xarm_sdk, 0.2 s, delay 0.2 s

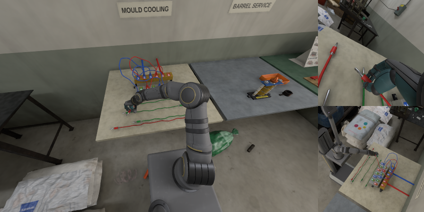R 490 285 57, -1 7 -100, 56 83 5, 9, tips 13 29 103, 19 51 105, 5 50 104. Base. Head -9 52. Camera 14 146 675, 62 -9 -78, -15 -99 0
arm.set_servo_cartesian([490.2, 285.2, 57.4, 177.3, -2.7, 146.3])
arm.set_gripper_position(94)
arm.move_thumb(13.4, 28.9, 103.5)
arm.move_index(19.2, 51.1, 104.7)
arm.move_middle(5.2, 49.7, 104.1)
base.move(0.0, 0.0, 0.0)
head.move(-8.5, 51.5)

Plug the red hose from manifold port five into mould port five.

arm.set_servo_cartesian([489.2, 264.7, 84.3, 175.0, 14.6, 150.9])
arm.set_gripper_position(0)
arm.move_thumb(14.0, 40.6, 99.4)
arm.move_index(18.3, 44.2, 102.5)
arm.move_middle(4.6, 43.5, 101.5)
base.move(0.1, 0.1, 0.0)
